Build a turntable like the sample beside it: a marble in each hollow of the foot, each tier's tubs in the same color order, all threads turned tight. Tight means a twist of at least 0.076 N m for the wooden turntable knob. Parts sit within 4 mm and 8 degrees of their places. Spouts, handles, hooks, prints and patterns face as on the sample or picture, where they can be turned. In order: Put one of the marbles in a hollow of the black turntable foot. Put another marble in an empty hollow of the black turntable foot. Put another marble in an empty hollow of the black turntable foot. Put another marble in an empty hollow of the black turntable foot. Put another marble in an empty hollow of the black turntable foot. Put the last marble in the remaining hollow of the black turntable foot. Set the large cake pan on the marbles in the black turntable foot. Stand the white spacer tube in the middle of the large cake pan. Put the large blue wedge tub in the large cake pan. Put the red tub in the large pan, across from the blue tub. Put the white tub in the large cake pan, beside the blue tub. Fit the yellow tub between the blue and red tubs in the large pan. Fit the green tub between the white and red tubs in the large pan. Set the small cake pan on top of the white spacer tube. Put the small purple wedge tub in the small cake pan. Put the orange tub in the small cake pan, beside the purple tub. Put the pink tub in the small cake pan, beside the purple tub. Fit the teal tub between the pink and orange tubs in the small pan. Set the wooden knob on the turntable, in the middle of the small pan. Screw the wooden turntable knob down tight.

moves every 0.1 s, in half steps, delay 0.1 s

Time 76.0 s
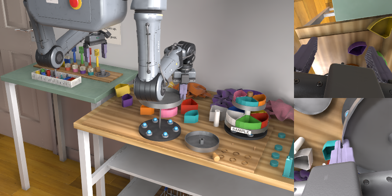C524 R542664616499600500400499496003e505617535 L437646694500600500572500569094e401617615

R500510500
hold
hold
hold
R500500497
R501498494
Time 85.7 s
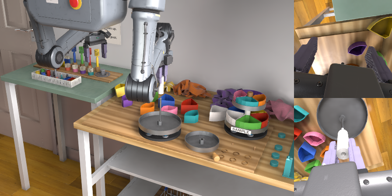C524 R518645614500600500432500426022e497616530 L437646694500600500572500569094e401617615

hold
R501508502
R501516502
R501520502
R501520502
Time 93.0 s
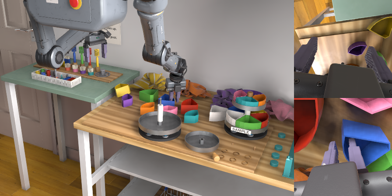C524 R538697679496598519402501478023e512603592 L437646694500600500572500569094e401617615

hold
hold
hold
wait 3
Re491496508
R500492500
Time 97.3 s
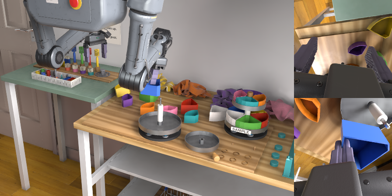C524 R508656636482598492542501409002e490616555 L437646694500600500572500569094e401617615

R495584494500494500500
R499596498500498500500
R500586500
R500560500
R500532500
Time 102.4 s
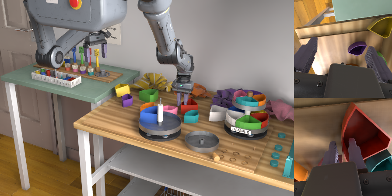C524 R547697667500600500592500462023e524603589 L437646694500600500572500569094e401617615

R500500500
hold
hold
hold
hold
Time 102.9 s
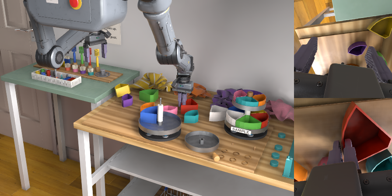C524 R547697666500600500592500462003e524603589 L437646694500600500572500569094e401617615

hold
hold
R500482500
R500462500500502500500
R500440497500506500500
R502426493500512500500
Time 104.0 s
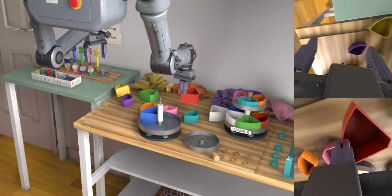C524 R548680662500600500581500442002e519610578 L437646694500600500572500569094e401617615

R504500473500538500500
R504502473499538498500
R506500475499538498500
R504500476500536500500
R504500473500536500500
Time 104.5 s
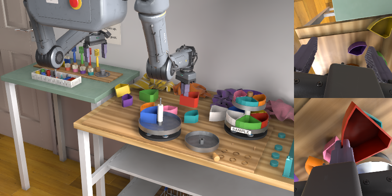C524 R549680655500600500555500416002e515613572 L437646694500600500572500569094e401617615

R503500475500538500500
R503500475500538500500
R503500475500536500500
R504500473500536500500
R506500475499538498500
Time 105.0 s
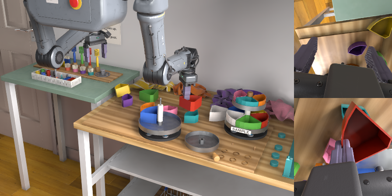C524 R550680648500600500522500402002e512615566 L437646694500600500572500569094e401617615

R506500475499538498500
R503500475500536500500
R503500475500536500500
R503500475500538500500
R506500475500538500500
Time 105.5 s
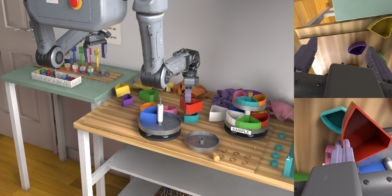C524 R551680640500600500482500402002e510616560 L437646694500600500572500569094e401617615

R504502473500538500500
R503500475500536500500
R500500474498536501500
R501500476500538500500
R500500474499538498500
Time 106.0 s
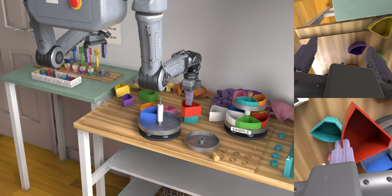C524 R552680633500600500448500415002e507617555 L437646694500600500572500569094e401617615

R497500474499538498500
R497498477500536500500
R494500477500536500500
R491500476500538500500
R491500476500538500500
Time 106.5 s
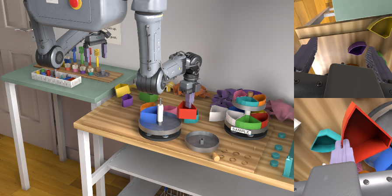C524 R551680627500600500423500436002e506617551 L437646694500600500572500569094e401617615

R488500476500536500500
R484500477498536501500e490500475
R480500478498538501500e490500472
R478500476500538500500e491500476
R477500478500536500500
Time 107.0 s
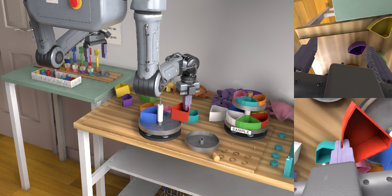C524 R546680619500600500404500472002e503618544 L437646694500600500572500569094e401617615

R478500479500536500500
R479500481500532500500
R482502484500528500500
R488508489500518500500
R495514497
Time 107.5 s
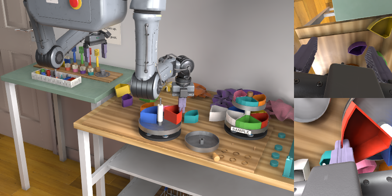C524 R541680614500600500400500502002e501617539 L437646694500600500572500569094e401617615

R497510500498502501500
hold
hold
hold
R501510502502498499500
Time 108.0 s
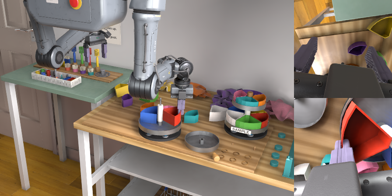C524 R540682614500600500400500504002e500617540 L437646694500600500572500569094e401617615

R503518503
R500522503
R501522502
R500522500
R499520498500500500522
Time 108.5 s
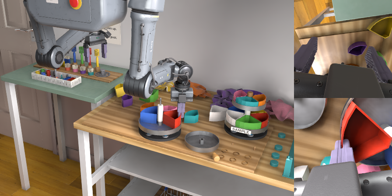C524 R541687614500600500400500503002e495617543 L437646694500600500572500569094e401617615

R500512500
hold
hold
hold
hold
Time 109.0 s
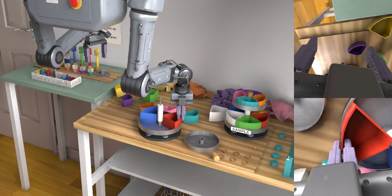C524 R541689614500600500400500503022e493617545 L437646694500600500572500569094e401617615

hold
hold
R500484500
R500466500
R507452502500496500500
R511448504500488500500
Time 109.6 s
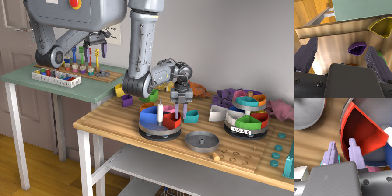C524 R541686614500600500400500503024e496617543 L437646694500600500572500569094e401617615

R519466511500478500500
R525490516500472500500
R529502517500468500500
R532506518500464500500
R534508516500464500500
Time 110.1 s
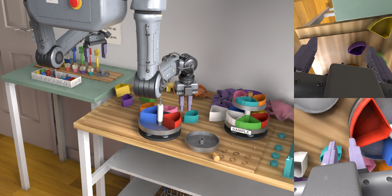C524 R546679617501600500402501481024e504618543 L437646694500600500572500569094e401617615

R533506519500464500500
R535506518500464500500
R535508518500464500500
R532508518500466500500
R532506518500466500500
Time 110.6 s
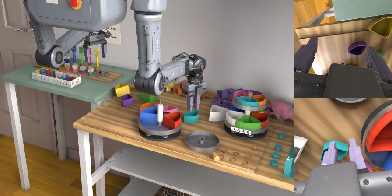C524 R557681623500600500416500446024e506617552 L437646694500600500572500569094e401617615

R532506518500464500500
R532508518500464500500
R535508518500464500500
R535508518500466500500
R534506516502466499500
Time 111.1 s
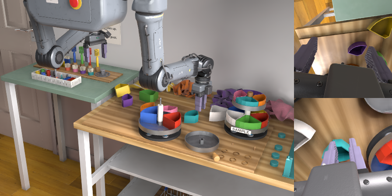C524 R566683628500600500440500420024e511616559 L437646694500600500572500569094e401617615

R532506518502464499500
R532508518500464500500
R533506519500464500500
R534506516500464500500
R534506516500466500500
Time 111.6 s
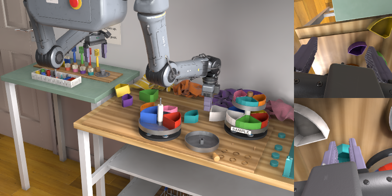C524 R574685632500600500467500405024e517614565 L437646694500600500572500569094e401617615

R534508516500466500500
R532508518500464500500
R532506518500466500500
R531506516500468500500
R523504512502476499500
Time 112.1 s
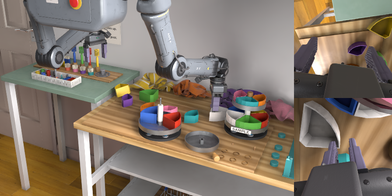C524 R584687637500600500501500400024e526611571 L437646694500600500572500569094e401617615

R515502506502484499500
R505502503
hold
hold
R500500500
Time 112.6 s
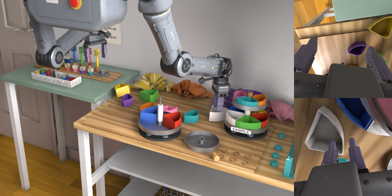C524 R587688639500600500514500401024e530609573 L437646694500600500572500569094e401617615

R500502500
R500508500
R501518502
R501530502
R501538502
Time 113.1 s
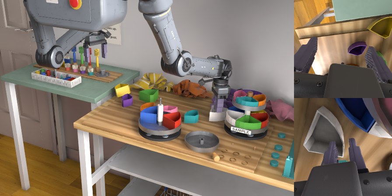C524 R587691639500600500514500401024e530608574 L437646694500600500572500569094e401617615

R500534500498498501500
R500522500
hold
hold
R500500500500502500476
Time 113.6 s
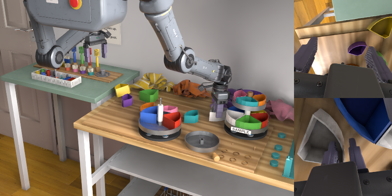C524 R587697639500600499515500401024e533606577 L437646694500600500572500569094e401617615

hold
hold
hold
hold
hold
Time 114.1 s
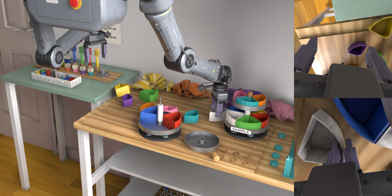C524 R588697639500600499514500401005e533606577 L437646694500600500572500569094e401617615

hold
hold
R499486498
R497466500
R488440502500504500500
R473422501500510500500
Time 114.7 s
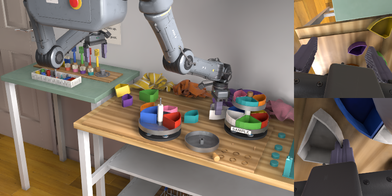C524 R587692639500600499513500401002e529608574 L437646694500600500572500569094e401617615

R444430504500518500500
R418450507500528500500
R403472507500534500500
R399486505498536501500
R397490506498536501500
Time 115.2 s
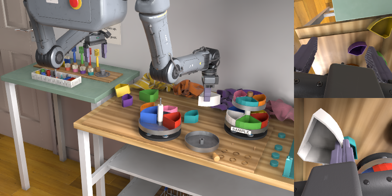C524 R567677640500600500490500401002e515614565 L437646694500600500572500569094e401617615

R397490509500536500500
R398492508501536502500
R398492508501536502500
R399490505500536500500
R400490504498536501500
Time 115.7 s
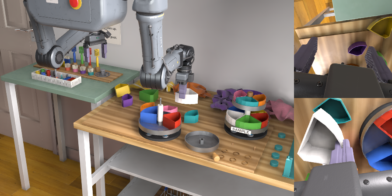C524 R539674642500600500456500410002e508617558 L437646694500600500572500569094e401617615

R400492501498536501500
R400490501500536500500
R401490492500536500500e496502483
R405490487501534502500
R412492473501534502500
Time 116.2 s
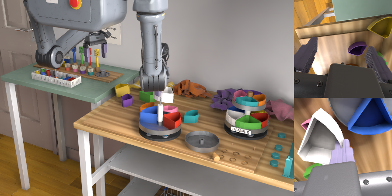C524 R514672642500600500430500428002e508617554 L437646694500600500572500569094e401616615

R419492457500536500500
R430490438498536501500
R443490426498536501500
R458490416500536500500
R474492413500534500500
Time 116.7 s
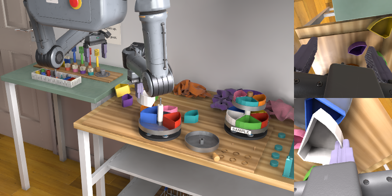C524 R492669628500600500410500456002e514617545 L437646694500600500572500569094e401616615

R495498424498528501500
R513508443498522501500
R515536465500516500500
R512564480500510500500
R505562491
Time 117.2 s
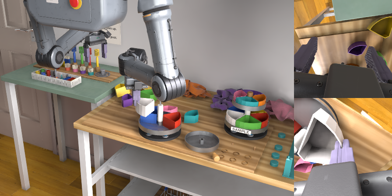C524 R492674610499600500402499481002e513615529 L437646694500600500572500569094e401616615

R502544496
R503522500
hold
hold
hold
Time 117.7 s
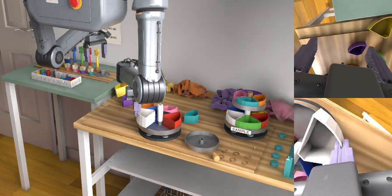C524 R492682609499600500402499481002e505615526 L437646694500600500572500569094e401616615

hold
R508498504499500498500
R513498507
R516500507
R514504504500498500500
R508510504
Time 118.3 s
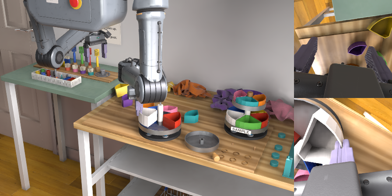C524 R495682610500600500402500481002e505616527 L437646694500600500572500569094e401616615

R504516502502500499500
R500522500
R500524500
R500522500
R500516500500500500522
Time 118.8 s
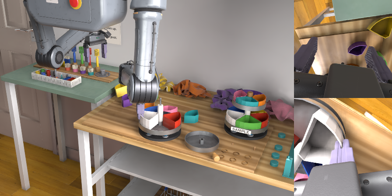C524 R495687610500600500402500481002e497615527 L437646694500600500572500569094e401616615

R500508500
hold
hold
hold
hold
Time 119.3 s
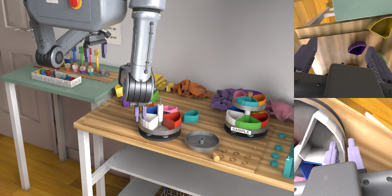C524 R496689610500600500402500481024e495615527 L437646694500600500572500569094e401616615

hold
hold
R500486500 L503504503500506500460
R502466499 L507510505503514500460
R511446491 L513520510506522501460
R520436476 L516528513506532501500
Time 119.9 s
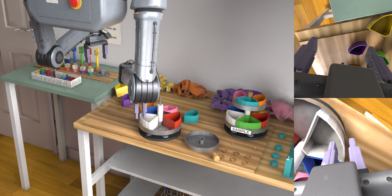C524 R496682610500600501402501481024e505615527 L439648695499600502579499561093e401616615

R538452454 L517528515507536499500
R555474440 L517528515509536498460
R569490439 L516532513509536498460
R582498449 L518530516509536498500
R591500457 L519530518509536498500
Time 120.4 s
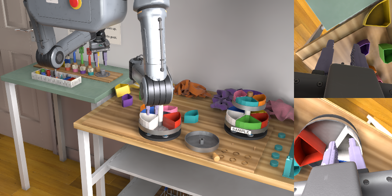C524 R513674596500600501402500481024e506611513 L444657699502600509595495530024e401616615

R596502463 L518530516509538498500
R600502468 L518528516507538497500
R600502471 L520528515507536497500
R601502475 L521530514506536495500
R599502476 L520530515506536495500
